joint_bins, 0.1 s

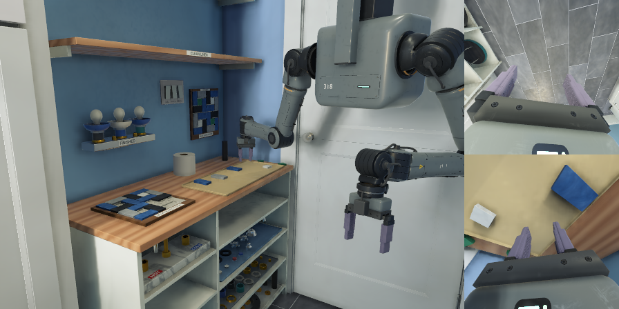R joints -6 19 98 80 30 -91 -11, -92 -754 52, -6 -13 -99, 89 -45 0, 46. L joints -29 16 -16 131 12 -95 9, 268 219 55, 9 5 -99, 2 100 5, 94. Torso joints 535. Base. Camera 1032 674 465, -57 -79 -21, -81 59 0

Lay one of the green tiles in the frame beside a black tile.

125 135 140 117 125 133 126 124 128 128 128 128 128 128 128 255 128 128 128 128
